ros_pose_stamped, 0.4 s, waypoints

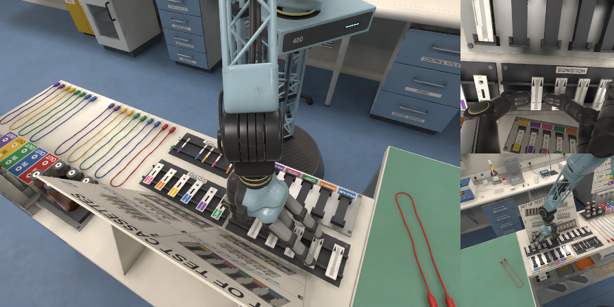R 591 -403 18, 5 4 -100, 79 60 6, 20, tips 0 -23 158, 30 125 157, 0 21 160, -30 124 157. Camera 818 -538 565, -62 22 -75, 40 92 -5
pose: {position: {x: 0.5910, y: -0.4028, z: 0.0177}, orientation: {x: 0.444, y: 0.896, z: 0.028, w: 0.016}}
gripper: {position: 0.0202}
thumb: {thumb_x: 0.0000, thumb_y: -0.0228, thumb_z: 0.1576}
index: {index_x: 0.0303, index_y: 0.1247, index_z: 0.1568}
middle: {middle_x: 0.0000, middle_y: 0.0207, middle_z: 0.1598}
ring: {ring_x: -0.0303, ring_y: 0.1245, ring_z: 0.1568}

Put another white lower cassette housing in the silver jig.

pose: {position: {x: 0.5910, y: -0.4028, z: 0.0174}, orientation: {x: 0.444, y: 0.896, z: 0.028, w: 0.016}}
gripper: {position: 0.0105}
thumb: {thumb_x: 0.0000, thumb_y: -0.0178, thumb_z: 0.1576}
index: {index_x: 0.0303, index_y: 0.1252, index_z: 0.1566}
middle: {middle_x: 0.0000, middle_y: 0.0157, middle_z: 0.1598}
ring: {ring_x: -0.0303, ring_y: 0.1245, ring_z: 0.1567}
